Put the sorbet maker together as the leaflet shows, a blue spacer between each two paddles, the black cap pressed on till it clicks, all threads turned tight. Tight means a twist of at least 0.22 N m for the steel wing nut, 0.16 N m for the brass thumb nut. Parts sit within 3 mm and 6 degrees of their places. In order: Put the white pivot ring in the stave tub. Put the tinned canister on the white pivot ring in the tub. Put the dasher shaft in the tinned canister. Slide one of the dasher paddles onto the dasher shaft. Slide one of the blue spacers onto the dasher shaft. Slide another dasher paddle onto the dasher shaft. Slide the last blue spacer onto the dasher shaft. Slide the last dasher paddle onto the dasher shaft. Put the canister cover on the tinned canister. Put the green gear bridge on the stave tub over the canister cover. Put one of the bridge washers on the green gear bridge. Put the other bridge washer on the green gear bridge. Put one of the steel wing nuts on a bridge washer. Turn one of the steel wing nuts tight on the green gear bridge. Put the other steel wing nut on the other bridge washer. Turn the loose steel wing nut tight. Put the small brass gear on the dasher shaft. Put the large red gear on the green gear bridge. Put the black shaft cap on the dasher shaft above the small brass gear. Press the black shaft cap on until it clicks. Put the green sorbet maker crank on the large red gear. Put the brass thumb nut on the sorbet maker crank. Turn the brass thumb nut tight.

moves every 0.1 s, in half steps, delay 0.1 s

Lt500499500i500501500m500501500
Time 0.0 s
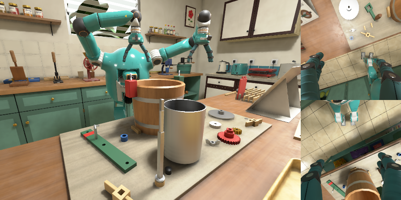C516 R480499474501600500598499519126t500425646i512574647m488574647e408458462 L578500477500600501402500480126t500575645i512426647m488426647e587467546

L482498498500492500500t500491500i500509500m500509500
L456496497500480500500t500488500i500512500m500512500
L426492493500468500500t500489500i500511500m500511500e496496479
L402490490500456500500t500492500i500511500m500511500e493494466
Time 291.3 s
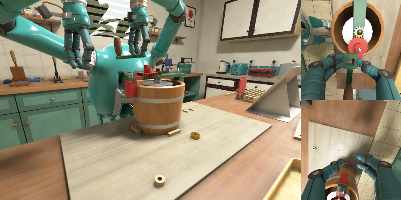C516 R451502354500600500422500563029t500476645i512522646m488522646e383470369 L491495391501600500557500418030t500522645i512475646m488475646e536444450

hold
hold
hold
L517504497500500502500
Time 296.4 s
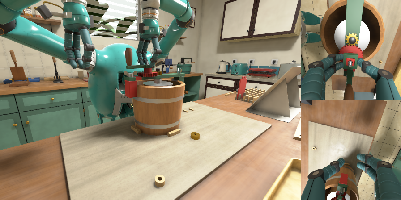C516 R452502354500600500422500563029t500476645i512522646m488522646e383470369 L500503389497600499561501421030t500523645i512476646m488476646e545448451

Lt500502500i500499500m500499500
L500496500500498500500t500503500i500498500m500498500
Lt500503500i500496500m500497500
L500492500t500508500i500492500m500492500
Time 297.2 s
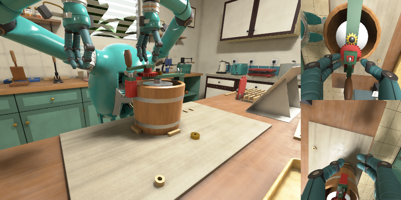C516 R452502354500600500422500563029t500476645i512522646m488522646e383470369 L501496389496600499561501421049t500533645i512468646m488468646e543446451

L575498464500538498500
L588540459500546498500
L597560456498550498500e531544486
L596562458499550496500
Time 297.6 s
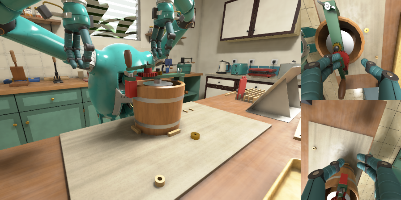C516 R452502354500600500422500563029t500476645i512522646m488522646e383470369 L515495382497600500538501408049t500534645i512467646m488467646e546451449

L592560457499550496500
L592564457498550498500
L581578463498544498500
L565592470498536498500
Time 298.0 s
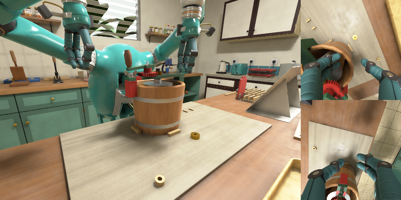C516 R452502354500600500422500563029t500476645i512522646m488522646e383470369 L536508373499600500502500400050t500534645i512467646m488467646e551462445

L540606482498522498500
L518614491498510498500
L505618497
L500616500
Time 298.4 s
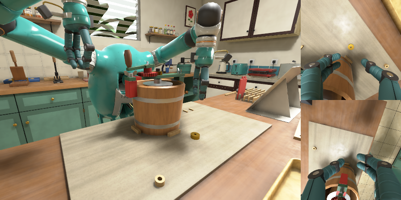C516 R452502354500600500422500563029t500476645i512522646m488522646e383470369 L545531369500600500483500401050t500534645i512467646m488467646e556475442

L498602500
L500580500
L500544500
L500514502
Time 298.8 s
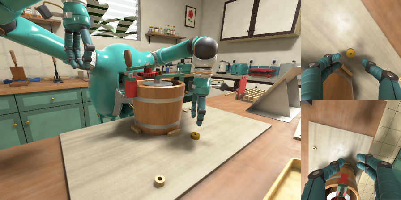C516 R452502354500600500422500563029t500476645i512522646m488522646e383470369 L546553369500600500483500401050t500534645i512467646m488467646e559485441

hold
L500500500
hold
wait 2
L496522499
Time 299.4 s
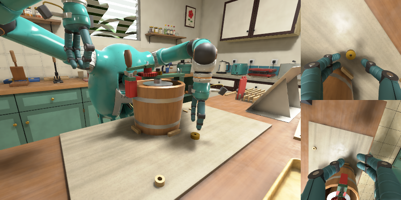C516 R452502354500600500422500563029t500476645i512522646m488522646e383470369 L546554369500600500483500401050t500534645i512467646m488467646e559486441

L494542499
L496550499e497520495
L498544498e496516497
L500536500
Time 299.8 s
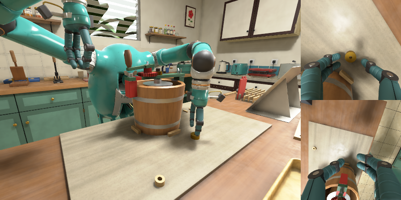C516 R452502354500600500422500563029t500476645i512522646m488522646e383470369 L545561369500600500483500401050t500534645i512467646m488467646e559489440

L500528500
L500516500
L500506500
Li500500501
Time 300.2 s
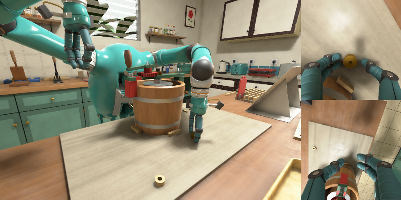C516 R452502354500600500422500563029t500476645i512522646m488522646e383470369 L545567369500600500483500401050t500534645i512467646m488467646e558492440

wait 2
L500502500t500495500i500504500m500504500
L500498500i500505500
Lt500495500m500504500
L500498500t500495500i500505500m500504500
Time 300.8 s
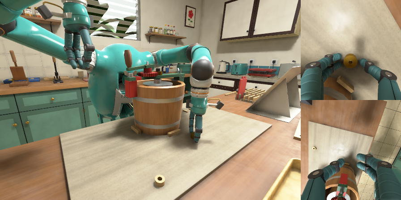C516 R452502354500600500422500563029t500476645i512522646m488522646e383470369 L545567369500600500483500401043t500530646i512470646m488470646e558492440

Lt500495500i500505500m500504500
Lt500495500i500505500m500504500
Lt500495500i500505500m500504500
Lt500495500i500504500m500504500
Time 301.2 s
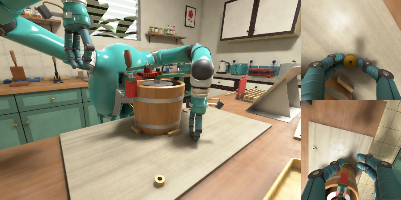C516 R452502354500600500422500563029t500476645i512522646m488522646e383470369 L545567369500600500483500401032t500524646i512476646m488474646e558492440

Lt500501500i500504500m500504500
Lt500502500i500500501m500504500
Lm500504500
Lt500495499i500502499m500501500
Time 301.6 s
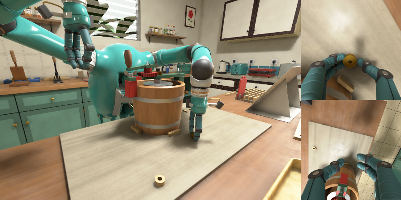C516 R452502354500600500422500563029t500476645i512522646m488522646e383470369 L545567369500600500483500401029t500524646i512478647m488478646e558492440

Lt500490497i500506498m500504499
hold
L500494500
L500466500500494500500t500492498i500506498m500506498
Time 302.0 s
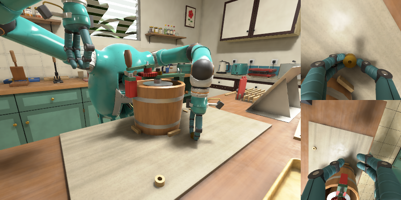C516 R452502354500600500422500563029t500476645i512522646m488522646e383470369 L545567369500600500483500401026t500521645i512479647m488479647e558492440

L502432500500486500500i500507498m500507498
L502404500500480500500t500491498
L500388500500478500500t500490497i500508498m500508498
L500384500500478500500t500489496i500509497m500509497
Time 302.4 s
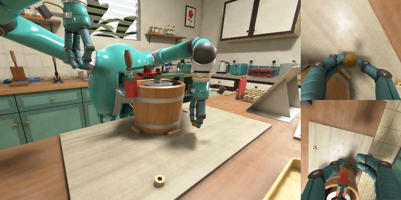C516 R452502354500600500422500563029t500476645i512522646m488522646e383470369 L545551369500600500494500400026t500521645i512479646m488479646e558485441

L500382500502476500500t500488496i500510497m500510497
L496382501502474500500
L489384504500472500500
L472390509500466500500
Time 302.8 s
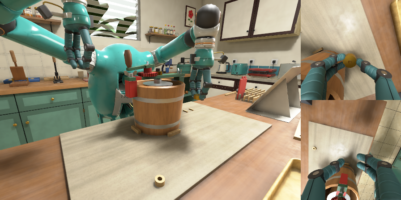C516 R452502354500600500422500563029t500476645i512522646m488522646e383470369 L544525369500600500513500401025t500521645i512479646m488479646e555473442

L454396515500458500500
L432412523502450500500e465442511
L415430528502444500500e465442513
L402448531502442500500
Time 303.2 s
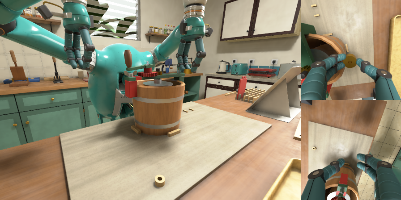C516 R452502354500600500422500563029t500476645i512522646m488522646e383470369 L533505373500600500545500411024t500521645i512480646m488479646e549461444

L395458534500442500500
L395466534500440502500
L395466534500442502500
L411472529502450500500
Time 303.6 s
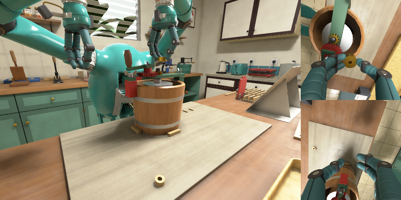C516 R452502354500600500422500563029t500476645i512522646m488522646e383470369 L510496380500600499579499438024t500521645i512480646m488479646e541450447

L432480523502462500500
L463490513502478502500
L489496504
hold
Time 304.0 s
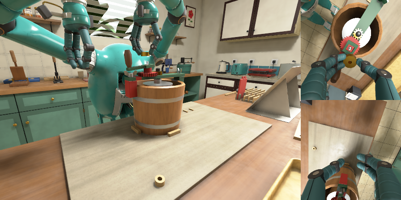C516 R452502354500600500422500563029t500476645i512522646m488522646e383470369 L498492384500600500591500458024t500521645i512480646m488479646e534445448

L502500498500500500500
L500500500
hold
L500498500
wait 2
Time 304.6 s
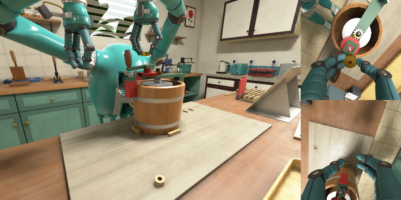C516 R452502354500600500422500563029t500476645i512522646m488522646e383470369 L498492384500600500591500459024t500521645i512480646m488479646e534445448

L502504509498500500500
L506508520496500499500
L509508524496500501500
L508508522496500501500
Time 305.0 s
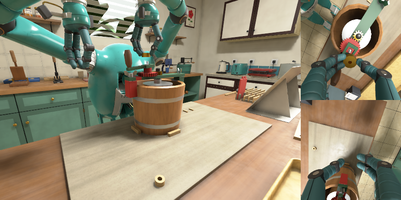C516 R452502354500600500422500563029t500476645i512522646m488522646e383470369 L499493386500600498591499458024t500521645i512480646m488479646e536444450

L505506515e523504509
L502502509e516510501
L502506502i500507498m500511496e511510498
L500510502
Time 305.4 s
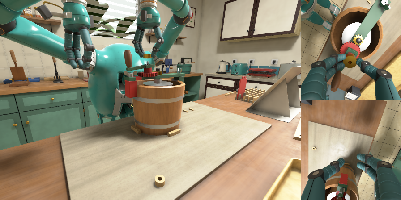C516 R452503354500600500422500563029t500476645i512522646m488522646e383470369 L500494389500600497591499458024t500521645i512480646m488479646e541445452

L500512502
L500512500
L500512498
L500510500
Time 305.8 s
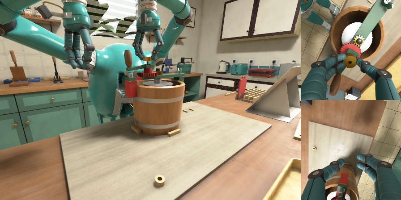C516 R452502354500600500422500563029t500476645i512522646m488522646e383470369 L500497389500600497591499459024t500521645i512480646m488479646e542446452

L500506500
hold
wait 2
L500502500
L500506500
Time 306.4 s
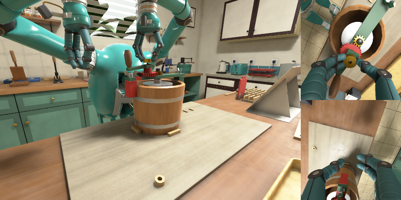C516 R452502354500600500422500563029t500476645i512522646m488522646e383470369 L500498389500600497591499458024t500521645i512480646m488479646e543446451

hold
hold
L500502498500546500500
L500502498498594500500
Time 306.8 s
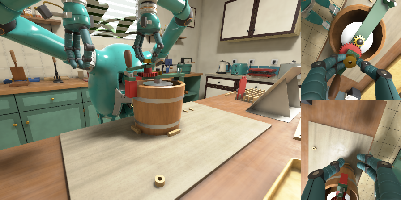C516 R452502354500600500422500563029t500476645i512522646m488522646e383470369 L500499389500600497591499458024t500521645i512480646m488479646e543446451

L500502498498612500500
L500502498500612500500
L500502500500612500500
L498502500498612500500e507524487
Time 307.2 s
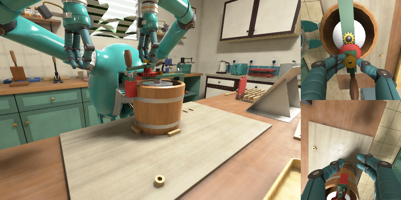C516 R452502354500600500422500563029t500476645i512522646m488522646e383470369 L500499389498600498538499407024t500521645i512481646m488479646e546452448

L498502500498614500500
L498502500500612500500
L500502502500612500500
L500502502498614500500t500487495i500506499m500510497
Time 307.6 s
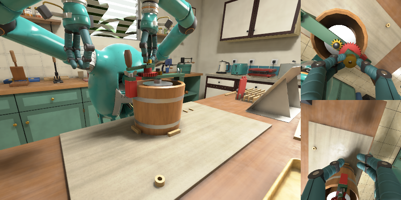C516 R452502354500600500422500563029t500476645i512522646m488522646e383470369 L500499389496600500457499410024t500521645i512481646m488479646e547458445

L500502502498614500500e496516487
L500502502500612500500e493498496
L500502502500614498500
L499502504498612500500e494492501
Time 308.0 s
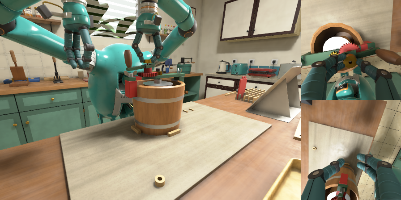C516 R452502354500600500422500563029t500476645i512522646m488522646e383470369 L499499389497600503404498472024t500521645i512481646m488479646e546461443

L501502504498614500500
L501502504498614500500e496492501
L504502503500612500500e498494502
L504502503500612500500e499494504
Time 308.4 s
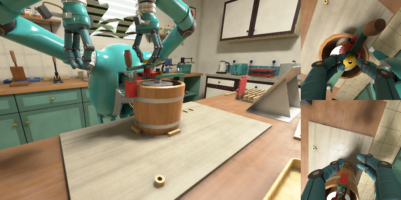C516 R452502354500600500422500563029t500476645i512522646m488522646e383470369 L499499389500600503415499553024t500521645i512481646m488479646e545460443

L504502503500614498500e500498502
L504502503500612498500
L504502501500612500500
L504502501500604500500e507514495
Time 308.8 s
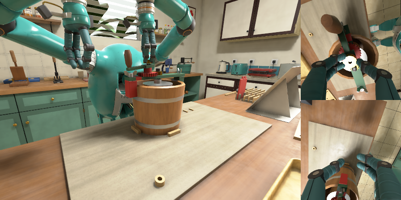C516 R451502354500600500422500563029t500476645i512522646m488522646e383470369 L499499390503600502483499599024t500521645i512480646m488479646e545460442

L504502501498566500500
L504502501500524500500
hold
hold
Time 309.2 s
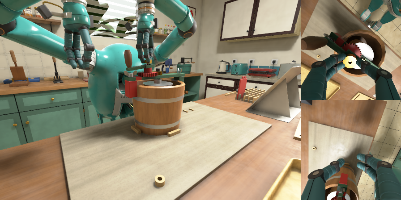C516 R452502354500600500422500563029t500476645i512522646m488522646e383470369 L499499390503600500533499594024t500521645i512480646m488479646e546462442

Lt500491497i500505499m500508498
L502500498t500497499i500502499m500503499
L502498498500498502500t500501500i500499500m500499500
L502498498499498504500t500502500i500498500m500498500
L502498498499500504500t500503500i500497500m500497500
L500496498499492504500t500504500i500496500m500496500
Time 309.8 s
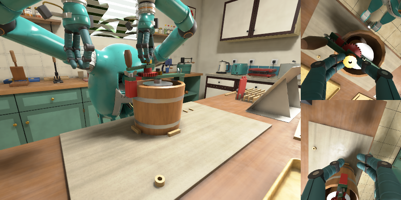C516 R452502354500600500422500563029t500476645i512522646m488522646e383470369 L499499390502600500533499594028t500523645i512479647m488477646e546462442

L500498500500452502500t500505500i500495500m500497500
L500500500502408500500t500503500
L500500500502388500500m500499500
L498500500500384500500e495474513
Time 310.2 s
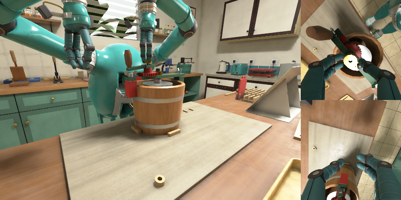C516 R452502354500600500422500563029t500476645i512522646m488522646e383470369 L500499389500600500499500600037t500528645i512474647m488474646e547461443

L498500500500384500500
L500500500500382500500
L502500500502382500500
L500500500502384502500e493474515
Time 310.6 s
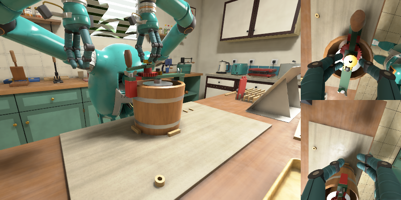C516 R452502354500600500422500563029t500476645i512522646m488522646e383470369 L499499389500600500423500564038t500528645i512473647m488474646e545456445

L500500500500384500500
L500500500500384500500
L500500500500384500500
L500500500500382500500e485472515
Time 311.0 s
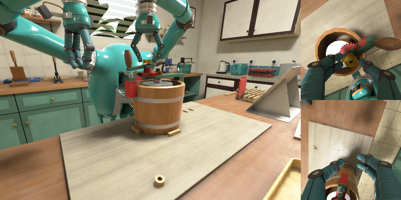C516 R452502354500600500422500563029t500476645i512522646m488522646e383470369 L499499389500600500401500483038t500528645i512473647m488473646e544451448

L500500500502384500500
L500500500502384500500
L500500500500384500500e481472514
L500500500500384500500
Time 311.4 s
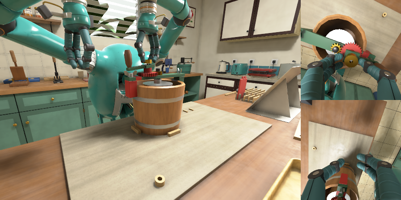C516 R452502354500600500422500563029t500476645i512522646m488522646e383470369 L499499389500600500450500413038t500528645i512473647m488473646e541446451

L498500500500384500500
L500500500500386500500
L500500500500386500500
L500500500502388500500e493492505
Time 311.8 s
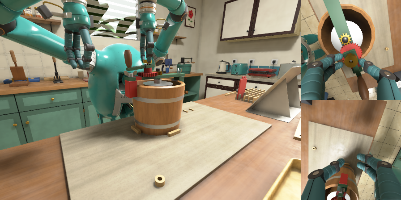C516 R452502354500600500422500563029t500476645i512522646m488522646e383470369 L499499389500600500533500406038t500528645i512473647m488473646e536440454

L500500500502390500500e500500500
L502500500500388500500e502502498
L500500500500388500500e502502500
L500500500500392500500e498498502
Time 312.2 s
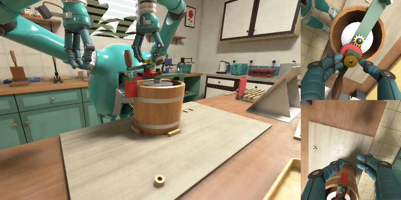C516 R452503354500600500422500563029t500476645i512522646m488522646e383470369 L499499389500600500592500461038t500528645i512473647m488473646e535439454

L500500500500422500500
L500500500500466500500
hold
L500500500
